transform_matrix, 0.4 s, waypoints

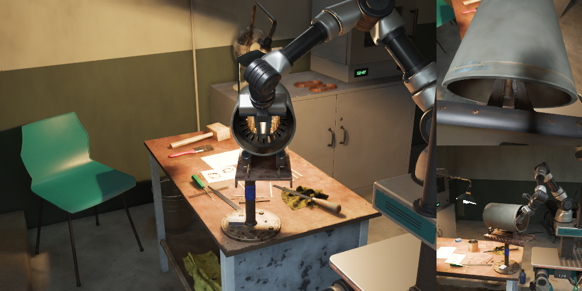R 392 342 370, 58 -30 -76, -46 -89 0, 17. Camera -844 960 868, 87 -33 -37, -37 -93 -4
matrix: 0.672 -0.462 0.579 0.392 -0.348 -0.887 -0.304 0.342 0.653 0.003 -0.757 0.370; gripper: 0.017

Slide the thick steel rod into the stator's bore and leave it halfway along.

matrix: 0.667 -0.463 0.583 0.397 -0.347 -0.886 -0.307 0.339 0.659 0.003 -0.752 0.365; gripper: 0.000
